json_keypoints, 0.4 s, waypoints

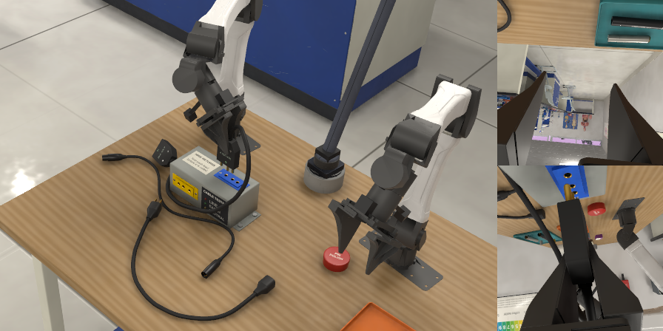R 252 -87 171, -7 76 -65, -99 -10 -1, 18. L 311 351 205, 66 0 -75, 7 100 6, 69. Camera 1180 922 1234, -55 -55 -63, -74 67 6
{"right": {"points": [260.3, -177.7, 249.7, 271.1, -85.1, 171.7, 232.9, -89.0, 171.2]}, "left": {"points": [231.0, 350.7, 294.9, 313.6, 395.1, 207.6, 307.7, 306.2, 202.4]}}

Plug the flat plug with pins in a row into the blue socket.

{"right": {"points": [258.8, -167.3, 239.5, 264.0, -73.9, 163.0, 235.8, -77.0, 162.5]}, "left": {"points": [231.2, 350.9, 294.8, 313.7, 395.4, 207.7, 307.8, 306.5, 202.4]}}
